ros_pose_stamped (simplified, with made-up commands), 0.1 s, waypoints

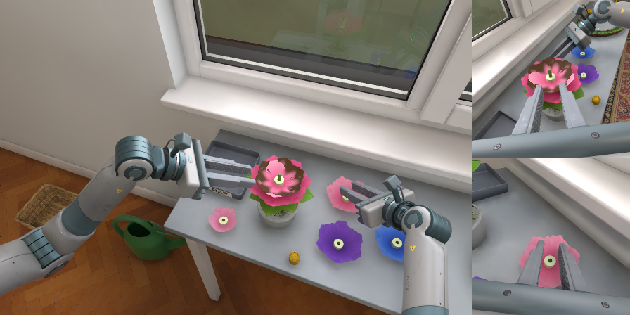R 615 -495 57, 72 37 -59, 46 -89 0, 26. L 534 -222 214, 26 -80 -54, -95 -30 -1, 29. Camera 87 -276 847, 62 10 -78, 9 -99 -6
right_pose: {position: {x: 0.6147, y: -0.4945, z: 0.0574}, orientation: {x: -0.867, y: -0.210, z: -0.439, w: 0.109}}
right_gripper: {position: 0.0263}
left_pose: {position: {x: 0.5343, y: -0.2217, z: 0.2140}, orientation: {x: 0.706, y: -0.520, z: 0.389, w: 0.282}}
left_gripper: {position: 0.0292}

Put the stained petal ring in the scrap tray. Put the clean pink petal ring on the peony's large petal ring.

right_pose: {position: {x: 0.6136, y: -0.4941, z: 0.0584}, orientation: {x: -0.867, y: -0.212, z: -0.439, w: 0.110}}
left_pose: {position: {x: 0.5561, y: -0.2881, z: 0.2256}, orientation: {x: 0.702, y: -0.524, z: 0.388, w: 0.287}}
